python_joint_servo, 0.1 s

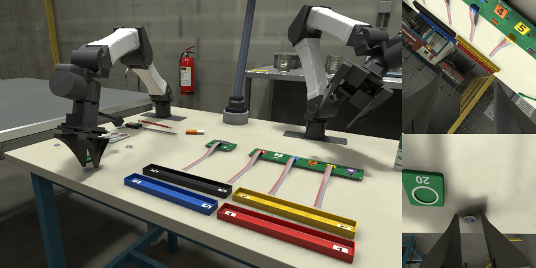R joints 13 54 51 55 90 -1, 577 -183 14, 34 7 -94, -23 97 -1, 31. L joints -47 -29 138 42 33 -23, 291 350 135, 79 -38 -48, 12 86 -49, 75. Camera 1053 342 304, -86 -40 -31, -43 90 1
right.servo_j([0.225, 0.940, 0.882, 0.961, 1.574, -0.012])
right.gripper.move(0.031)
left.servo_j([-0.815, -0.510, 2.410, 0.734, 0.577, -0.395])
left.gripper.move(0.075)

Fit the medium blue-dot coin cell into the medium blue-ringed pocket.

right.servo_j([0.225, 0.943, 0.873, 0.968, 1.574, -0.012])
